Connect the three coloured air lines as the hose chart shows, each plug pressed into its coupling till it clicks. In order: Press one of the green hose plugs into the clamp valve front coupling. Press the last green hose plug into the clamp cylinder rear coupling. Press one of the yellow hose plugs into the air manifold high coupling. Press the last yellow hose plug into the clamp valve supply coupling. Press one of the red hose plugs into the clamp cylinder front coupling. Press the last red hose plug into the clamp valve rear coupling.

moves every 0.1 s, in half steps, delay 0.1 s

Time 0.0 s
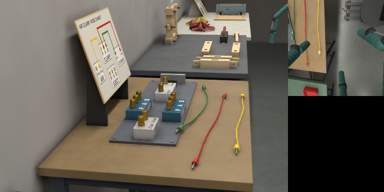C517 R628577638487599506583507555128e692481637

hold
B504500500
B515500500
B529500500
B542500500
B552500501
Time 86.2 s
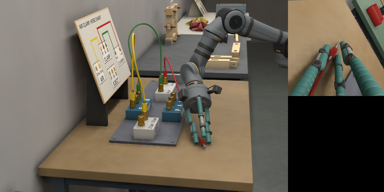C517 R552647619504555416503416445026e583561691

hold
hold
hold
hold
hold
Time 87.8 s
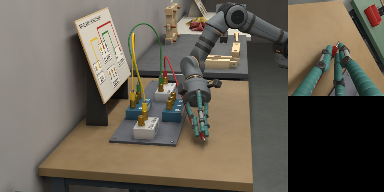C517 R551637621502558419509419442020e588552693

R479418546527486540500
R471426557531482545500
R465436570534480544500
R460448576535480542500
R455458581538478541500
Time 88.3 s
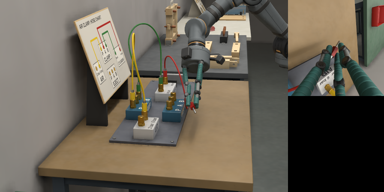C517 R543618637486576437546448428020e603534698

R454464584539478542500
R452472588541476538500
R449480589542476537500
R445486589543476535500
R443490588546476534500
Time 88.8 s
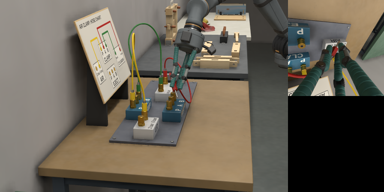C517 R530611660468587462573497432020e608528701

R443494588547474532500
R440500589547474530500
R437506587549476527500
R432512582550476525500
R432516573549478522500
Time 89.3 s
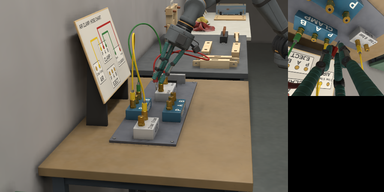C517 R513612683450586490581542460020e605530701

R434520565544480520500
R437524549535486515500
R445526535524490510500
R465516516513494504500
R488506505505498503500
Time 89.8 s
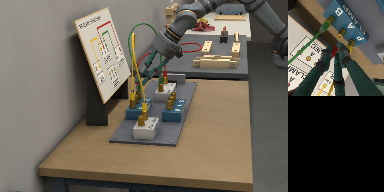C517 R499617694441581506579559484020e596535699

hold
hold
hold
hold
R502510501501502498500
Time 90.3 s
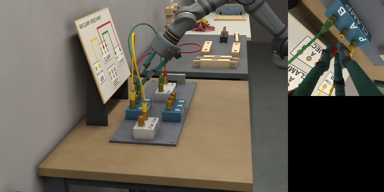C517 R499617694440580506579560485020e596535699

R502520501
R500522500
R500518500
R500516500
R500518500
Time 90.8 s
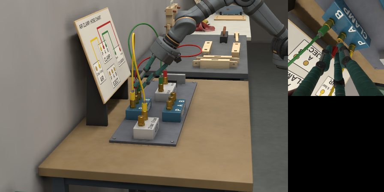C517 R499622695441580507579559484020e595537699

hold
R500504500
hold
hold
R500520500
R500538500e491522504
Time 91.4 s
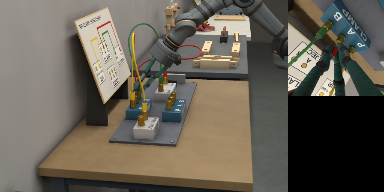C517 R499625695441580507579560484020e594538699

R500548500
R503550499
R503546499
R503530499
R503514499
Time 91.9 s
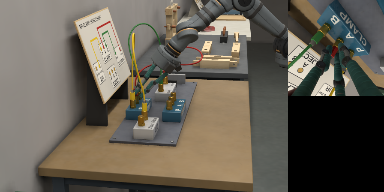C517 R498629695438578508577562485020e593542699

R503500499
R503496499
hold
hold
hold
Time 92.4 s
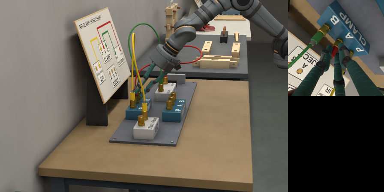C517 R498629695441580507579559484020e593540699

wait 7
R502498501
R500500500500500500516
hold
hold
hold
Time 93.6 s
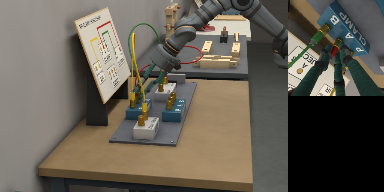C517 R498629695441580507579559484031e593540699

hold
hold
R503498499
R519478498
R537456494
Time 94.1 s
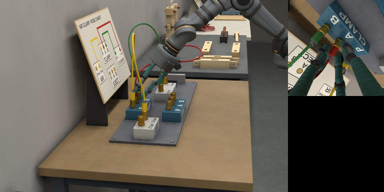C517 R500627694441581507579559484036e594539699

R555438489
R569430483501500498540
R582428478500500491540
R590428471498500486540
R597432463497500483539
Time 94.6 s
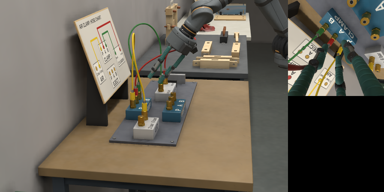C517 R519608690444583507581556484049e613525700

R600438461498500481500
R602444457498500481500
R605448456498500481500
R600454456498500481500
R592462459498502481500
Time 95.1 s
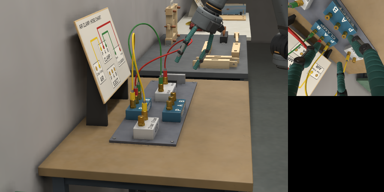C517 R547593679457590505589543483080e631518701

R577472462497500483500
R560480470499500488500
R536490482499500493500
R513498493
hold
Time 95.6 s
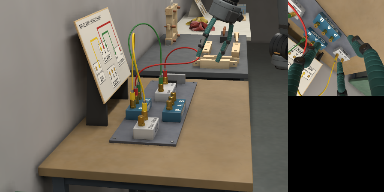C517 R560588673464593504592536483080e636517701

R498500499
hold
hold
hold
hold
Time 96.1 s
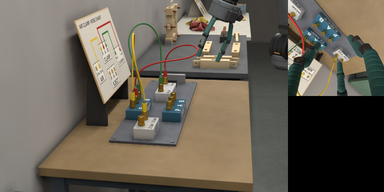C517 R560588673465594504592535483080e636517701

hold
hold
hold
hold
hold
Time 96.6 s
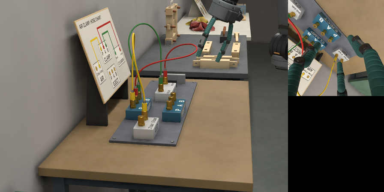C517 R560588673465594504592535483080e636517701

hold
hold
hold
hold
hold
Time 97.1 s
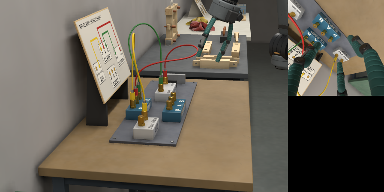C517 R560588673465594504592535483080e636517701

hold
hold
hold
hold
hold
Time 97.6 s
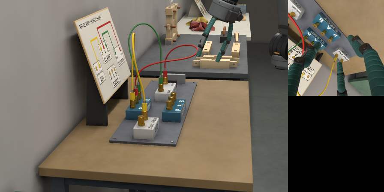C517 R560588673465594504592535483080e636517701

done
